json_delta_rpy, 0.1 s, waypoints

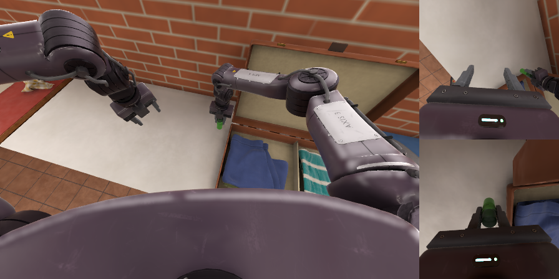R 580 -79 111, 1 -1 -100, -32 -95 0, 31. L 452 206 335, 27 -1 -96, 60 -78 18, 69. Base. Camera 123 -1 735, 48 -2 -88, -4 -100 0

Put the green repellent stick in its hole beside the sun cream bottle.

{"right": {"position": {"x": -68.2, "y": 6.6, "z": 39.4}, "rotation": {"roll": 0.2, "pitch": -0.1, "yaw": 0.0}, "grip": 0.24}, "left": {"position": {"x": -0.3, "y": -0.3, "z": 0.2}, "rotation": {"roll": -0.3, "pitch": 0.0, "yaw": 0.0}}, "base": {"forward": -0.2, "left": -0.4, "turn_left": 0.0}}
